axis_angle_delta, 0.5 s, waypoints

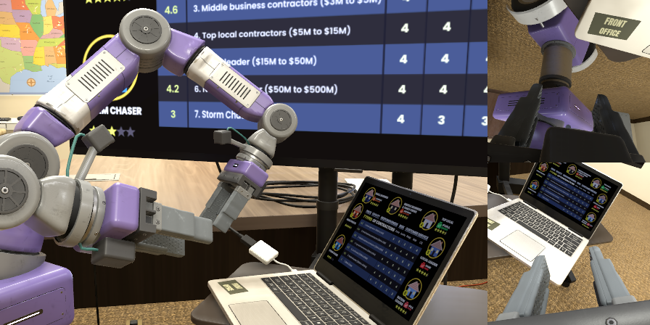R 434 135 884, 32 88 -34, 87 -12 48, 46. L 254 421 817, -26 -56 -78, 87 -49 7, 60. Camera 826 -322 1062, -56 82 -14, 83 56 0

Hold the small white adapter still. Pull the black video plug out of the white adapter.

right position: -5.4 17.7 -3.3; rotation: -0.46 -0.67 0.58 20.9
left position: 1.1 7.0 -2.6; rotation: 0.19 0.04 -0.98 33.5
